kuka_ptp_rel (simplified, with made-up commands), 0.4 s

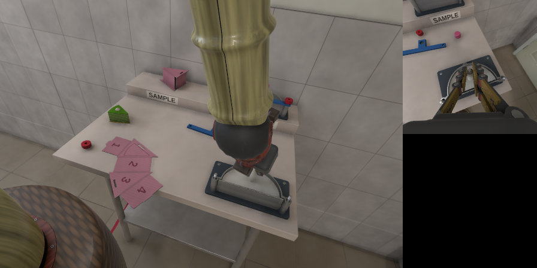R joints 35 12 25 125 129 25 20, 521 -226 110, 62 -3 -78, -1 -100 3, 14. Torso joints 256. Camera 111 -290 515, 66 39 -64, 57 -82 8

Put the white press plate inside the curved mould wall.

PTP_REL {A1 1.76, A2 1.99, A3 5.08, A4 -2.12, A5 4.54, A6 6.51, A7 -6.61}
GRIP(0.0)
